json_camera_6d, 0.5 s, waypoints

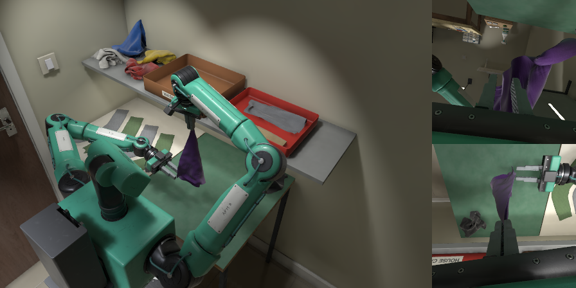R -91 -66 1186, 3 66 75, -89 -33 32, 2. L -169 127 1377, 78 55 -30, 60 -51 62, 23. Base. Camera 1960, 3 -75 -66
{"right": {"position": [-0.091, -0.066, 1.186], "rotation": [-0.455, 0.677, -0.578, -0.890, -0.328, 0.317], "gripper": 0.002}, "left": {"position": [-0.169, 0.127, 1.377], "rotation": [-0.188, 0.661, 0.726, 0.601, -0.508, 0.618], "gripper": 0.023}, "base": [0.000, 0.000, 0.000]}

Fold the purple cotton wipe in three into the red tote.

{"right": {"position": [-0.091, -0.066, 1.186], "rotation": [-0.456, 0.677, -0.578, -0.890, -0.328, 0.317], "gripper": 0.000}, "left": {"position": [-0.158, 0.132, 1.372], "rotation": [-0.194, 0.654, 0.731, 0.601, -0.510, 0.615], "gripper": 0.023}, "base": [0.000, 0.000, 0.000]}
